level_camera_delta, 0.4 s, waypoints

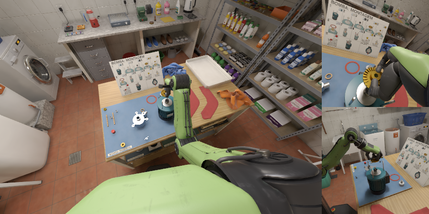R 30 527 448, -17 98 -1, -6 0 100, 8, tips 18 30 106, 18 63 108, 6 44 63, -10 43 56. Base. Head -9 57. Camera 798, 0 84 55, 100 0 0

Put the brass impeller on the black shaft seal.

R512510496500504500492t500504498i501494497m500500500r500500500 B500500500 E502500
